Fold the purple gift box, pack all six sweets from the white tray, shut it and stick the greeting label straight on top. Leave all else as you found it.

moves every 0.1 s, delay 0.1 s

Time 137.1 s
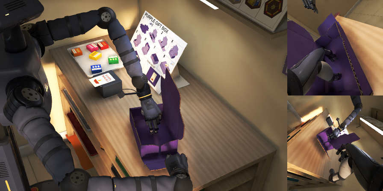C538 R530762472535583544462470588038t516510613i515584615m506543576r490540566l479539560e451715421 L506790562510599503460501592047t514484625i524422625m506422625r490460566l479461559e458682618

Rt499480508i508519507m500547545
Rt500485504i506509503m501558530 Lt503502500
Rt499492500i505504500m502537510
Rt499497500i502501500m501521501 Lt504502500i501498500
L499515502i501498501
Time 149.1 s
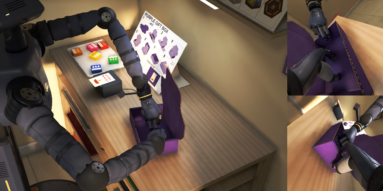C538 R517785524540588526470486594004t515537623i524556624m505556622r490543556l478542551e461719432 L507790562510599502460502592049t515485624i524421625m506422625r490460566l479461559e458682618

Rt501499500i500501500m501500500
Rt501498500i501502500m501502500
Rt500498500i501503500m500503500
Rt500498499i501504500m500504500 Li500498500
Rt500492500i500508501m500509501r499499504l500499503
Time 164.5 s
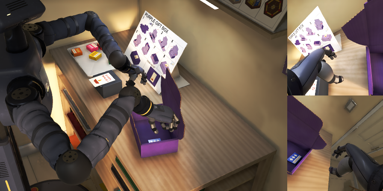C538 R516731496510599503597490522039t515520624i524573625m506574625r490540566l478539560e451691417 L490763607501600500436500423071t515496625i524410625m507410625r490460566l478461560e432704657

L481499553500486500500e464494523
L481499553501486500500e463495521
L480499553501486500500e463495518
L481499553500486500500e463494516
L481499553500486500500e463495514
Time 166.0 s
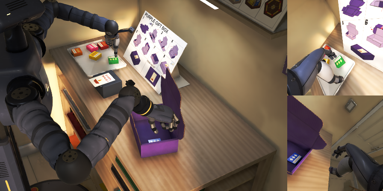C538 R516731496510599503597490522039t515520624i524573625m506574625r490540566l478539560e451691417 L460766692500600500509500400071t515496625i524410625m507410625r490460566l478461560e384698676

L491529523500494500500
L497527508
L500516500
hold
L500500499
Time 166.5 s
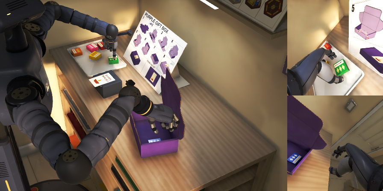C538 R516731497510599503597490522039t515520624i524573625m506574625r490540566l478539560e451691417 L456779703500600499519499402071t515496625i524410625m507410625r490460566l478461560e385701676

hold
L500502500
L499510502e504499500
L498518503t500498500i500502500m500502500
L499519502t500496500
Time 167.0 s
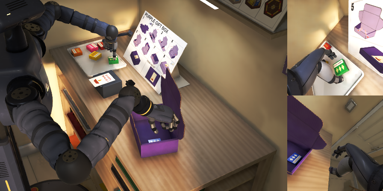C538 R516731496510599503597490522039t515520624i524573625m506574625r490540566l478539560e451691417 L455781703500600500519500402071t515496625i524410625m507410625r490460566l478461560e386701676

L499517501t500498500i500503500m500503500
L500510500t499496500i500505500m500505500
L500505500i500505500m500505500
Lt500496500i500505500m500505500
Lt500497500i500505500m500505500
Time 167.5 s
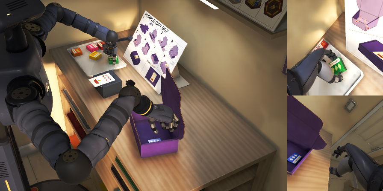C538 R516731497510599503597490522039t515520624i524573625m506574625r490540566l478539560e451691417 L455788704500600500519500402062t515492625i524415625m507415625r490460566l478461560e388702675

Lt500497500i500505500m500505500
Lt500497500i500505500m500505500
Lt500496500i500505500m500505500
Lt500496500i500505500m500505500
Lt500501500i500502500m499500500
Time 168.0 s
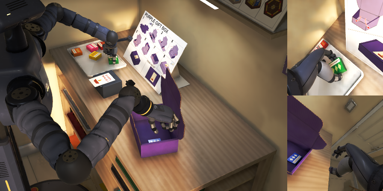C538 R516731497510599503597490522039t515520624i524573625m506574625r490540566l478539560e451691417 L455788704500600500519500402051t515488625i524422625m507422625r490460566l478461560e388703675

L500499500501501500500t500494499i499502499m500502499r500500499
Lt501487498i499505499m500505498r500500497l501499498
L500500500t501481497i499507499m500508498
Li499508499r500500497l501499497
Lt501482498i499510499m500510498r500500497
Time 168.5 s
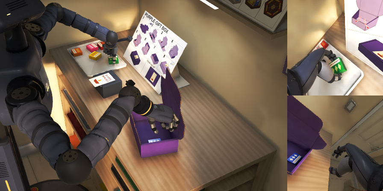C538 R516731497510599503597490522039t515520624i524573625m506574625r490540566l478539560e451691417 L455788704500600501518501402048t515486624i523423625m506423625r490460564l479460558e388703675

Ll501500498
Lr500500497l500500498
L500499499
Lr500499497l500500498
hold
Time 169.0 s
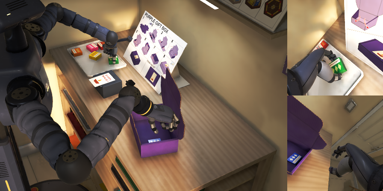C538 R516731497510599503597490522039t515520624i524573625m506574625r490540566l478539560e451691417 L455788703500600501518501402047t515486625i523424625m507424625r490460560l479460555e388703675

Lr500499497l500499498
hold
hold
L500488500t501481497i500509499r500499499l500499498
L500475499
L502462494
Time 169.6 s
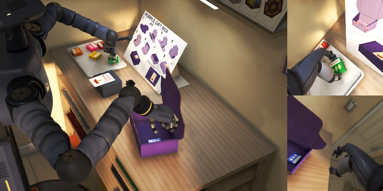C538 R516731497510599503597490522039t515520624i524573625m506574625r490540566l478539560e451691417 L455784704500600501518501402047t515486625i524424626m507424625r490458556l478459551e387702675

L504456488500502500500m499509498r500498499
L510462474499508500500
L514474460499513500500
L517482452500515500500
L518486451500515500500
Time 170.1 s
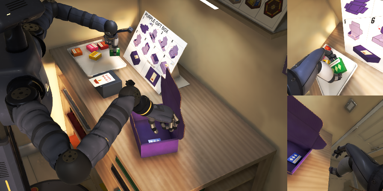C538 R516731497510599503597490522039t515520624i524573625m506574625r490540566l478539560e451691417 L460766690500600500505500400047t515486624i524424626m506424625r490457555l478458551e383698676

L519489450500515500500e517499499
L519491450500514500500e519498499
L519494450499514500500e524500497
L518498449499515501500
L518500449500515500500
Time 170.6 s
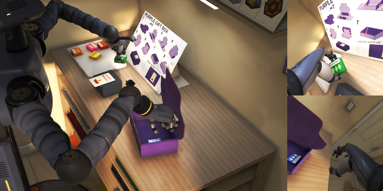C538 R516731496510599503597490522039t515520624i524573625m506574625r490540566l478539560e451691417 L470762664500600500478500402047t515486624i524424626m506424625r490456555l478458551e392698675

L518501449500515500500
L519501449499515500500
L518501449499514500500e534504489
L518500449500514500500e536501487
L518500449500515500500
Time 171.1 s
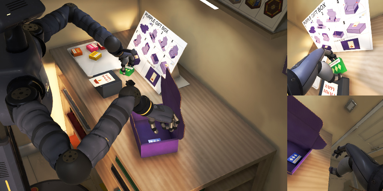C538 R516731497510599503597490522039t515520624i524573625m506574625r490540566l478539560e451691417 L479762636500600500453500412047t515486624i524424626m506424625r490456555l478458551e408701671

L519500449500515500500
L518501450499515500500
L519501450499515500500e534503478
L518501449500514500500e535502475
L518500449500514500500e533502474
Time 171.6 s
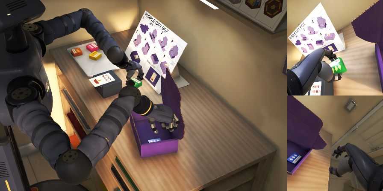C538 R516731497510599503597490522039t515520624i524573625m506574625r490540566l478539560e451691417 L489763609500600500430500428047t515486624i524424626m506424625r490456555l478458551e427703661

L518500449500515500500e530504473
L518500449500515499500e529502471
L517500449499515499500t502482497i499509498e527502469
L517499449499514500500e525501469
L516499449500514500500e524501466
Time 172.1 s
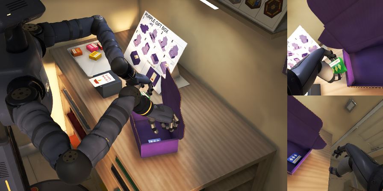C538 R516731496510599503597490522039t515520624i524573625m506574625r490540566l478539560e451692417 L498763582500600500414500449047t515486624i524424625m506424625r490456555l478458551e444704645

L516499449500515499500e522501465
L516500449499515499500e519501466
L516504451499514500500e517503465
L515508456500513500500e514505466
L509517472500508499500e507509479
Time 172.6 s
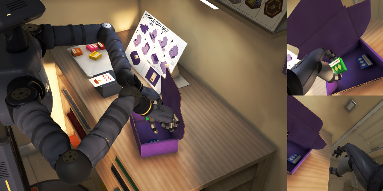C538 R516731496510599503597490522039t515520624i524573625m506574625r490540566l478539560e451691417 L507764555500600500404500473047t515486624i524424625m506424625r490456555l478458551e455705626

L503522490499503499500
L500516500
hold
hold
hold
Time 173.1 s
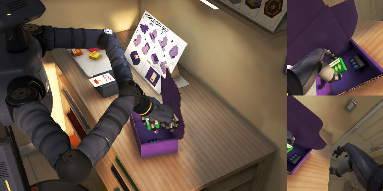C538 R516731497510599503597490522039t515520624i524573625m506574625r490540566l478539560e451692417 L508771550500600500402500478047t515486624i524424625m506424625r490456555l478458551e456709620

L500511500
L500523500
L500534501
L500538500e497519493
L500530500e498513494
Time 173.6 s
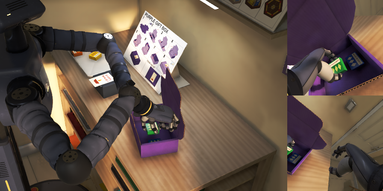C538 R516731497510599503597490522039t515520624i524573625m506574625r490540566l478539560e451692417 L509781550500600500402500478047t515486624i524424625m506424625r490456555l478458551e455714619

L500517500t501486498i499507499m500506498
L499507500t500495500i500502500m500502500
Lt500501500i500499500m500499500
Lt500502500i500498500m500498500
Lt500503500i500497500m500497500
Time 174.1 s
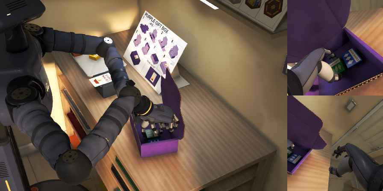C538 R516731496510599503597490522039t515520624i524573625m506574625r490540566l478539560e451691417 L508788550500600500402500478050t515488625i524423625m506423625r490456555l478458551e455718618

Lt500504500i500496500m500496500
Li500495500m500495500r500502504l501501504
Lt500501500i500496500m500496500l500501503
Lt500499500r500502507l501502506
Lr500501504l500501503
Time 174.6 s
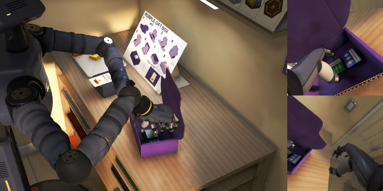C538 R516731496510599503597490522039t515520624i524573625m506574625r490540566l478539560e451691417 L508788550500600500402500478059t515492625i524417625m506417625r490458559l478459554e455718618

Lr500500504
Lr500500502l500500502
Lr500500502
L500498500t500501500i500498500m500498500r500500502
L500489500l500500502
L500476501t500504500i500496500m500496500r500501501
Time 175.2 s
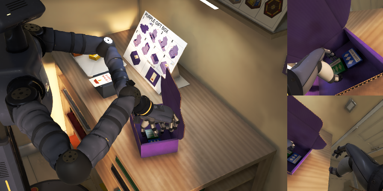C538 R516731496510599503597490522039t515520624i524573625m506574625r490540566l478539560e451691417 L508787550500600500402500478060t515491625i524416625m506416625r490459565l478460558e455718618

L500461503t500505500i500495500m500495500
L497453507500499500500t500504500m500496500e503473511
L491457519500497500500t500503500i500497500m500497500l501500500
L484469533501495501500
L480483544500494501500
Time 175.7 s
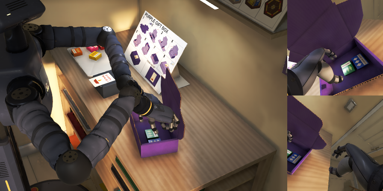C538 R516731496510599503597490522039t515520624i524573625m506574625r490540566l478539560e451691417 L506767556501600500403501475070t515496625i524411625m506411625r490460566l479461559e455708624

L478492549500493501500e478493542
L477497550500492500500e475493541
L476497550501493500500e472494539
L476498549500493501500e468495539
L476498549500493501500e465496537
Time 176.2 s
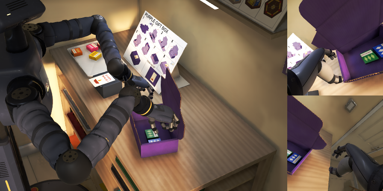C538 R516731496510599503597490522039t515520624i524573625m506574625r490540566l478539560e451691417 L494763581501600500407501463071t515496625i524410625m506410625r490460566l479460559e443704645

L476498549500493501500e462496535
L476499549501493500500e459495534
L476499549501493500500e457494530
L476498548500493501500e454492528
L475499548500493501500
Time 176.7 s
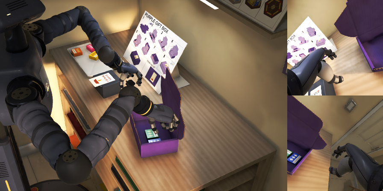C538 R516731496510599503597490522039t515520624i524573625m506574625r490540566l478539560e451691417 L482762608501600500413501451071t515496625i524410625m506410625r490460566l479460559e422702664

L475499549500493500500
L475499549500493500500
L475499549500493500500
L475499548500493500500
L475499548501493500500
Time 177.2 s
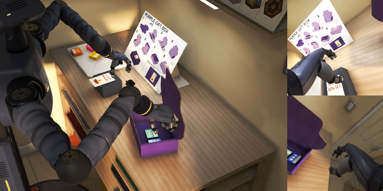C538 R516731497510599503597490522039t515520624i524573625m506574625r490540566l478539560e451692417 L469762634500600500420500441071t515496625i524410625m506410625r490460566l479460559e394699675

L475500548501493501500
L476500549500492501500
L476499549500492500500
L475500548500493500500
L475501548500493500500
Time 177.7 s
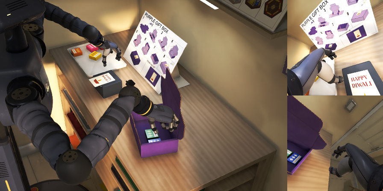C538 R516731497510599503597490522039t515520624i524573625m506574625r490540566l478539560e451692417 L456762660500600500428500430071t515496625i524410625m506410625r490460566l479460559e368695675

L475502549500493500500e465496491
L475504549501493500500e470497491
L476506548500493500500e475497492
L476507548500493500500e480498493
L475507548500493500500
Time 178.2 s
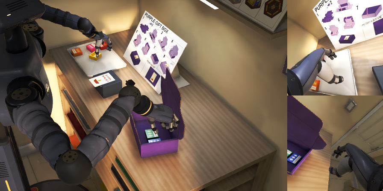C538 R516731496510599503597490522039t515520624i524573625m506574625r490540566l478539560e451692417 L443764686500600499438499422071t515496625i524410625m506410625r490460566l479460559e350692671

L475507548501493500500
L476508547501493500500
L478515543501493500500
L481523536500494500500
L489527521
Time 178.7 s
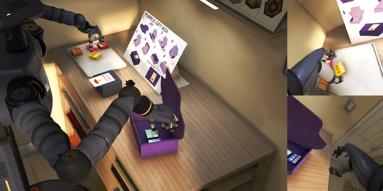C538 R516731496510599503597490522039t515520624i524573625m506574625r490540566l478539560e451691417 L430770710500600500448500414071t515496625i524410625m506410625r490460566l479460559e345691669

L497525507
L500515500
L500505499
hold
hold
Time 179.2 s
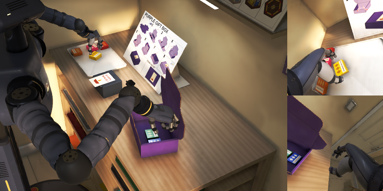C538 R516731496510599503597490522039t515520624i524573625m506574625r490540566l478539560e451691417 L428778714500600500449500414071t515496625i524410625m506410625r490460566l479460559e349691670

L499510503
L498519505500501499500t500498500i500502500m500502500
L498521504t500496500
L499517501t500497500i500503500m500503500
L500510500t500496500i500505500m500505500
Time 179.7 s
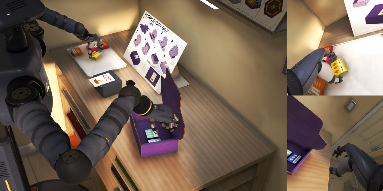C538 R516731497510599503597490522039t515520624i524573625m506574625r490540566l478539560e451691417 L428786715501600500449500414067t515494625i524412625m506412625r490460566l479460559e351692671

L500505500t500496500m500505500
Li500505500m500505500
Lt500496500i500505500m500505500
Lt500496500i500505500m500505500
Lt500496500i500505500m500505500
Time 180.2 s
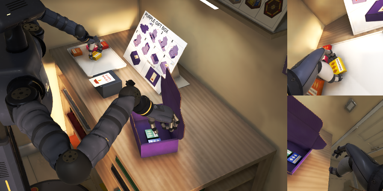C538 R516731497510599503597490522039t515520624i524573625m506574625r490540566l478539560e451691417 L428788715501600500449500414055t515489625i524419625m506419625r490460566l479460559e353693672

Lt500501500i500501500m500501500
Lt500494499i499503499m500502499
Lt500487499i499505500m500505499r500500497l500500497
Lt501481498i499508499m500508498
Lr500500497
Lt501482498i499510499m500510498r500500497l501500498
